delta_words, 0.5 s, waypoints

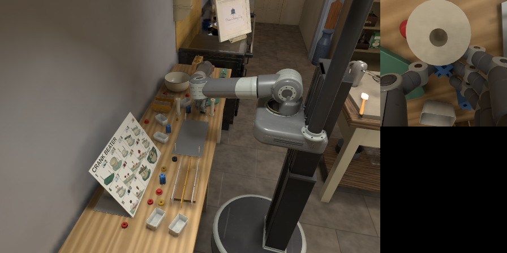R 97 988 1510, 0 100 0, -53 0 -85, 24, tips 0 -25 176, 30 22 178, 0 22 178, -30 22 178. Base. Camera 1036, 1 61 79, 100 -1 0

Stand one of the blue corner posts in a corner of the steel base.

R right 0 close 18t500510497i500494498m500492498r500494498
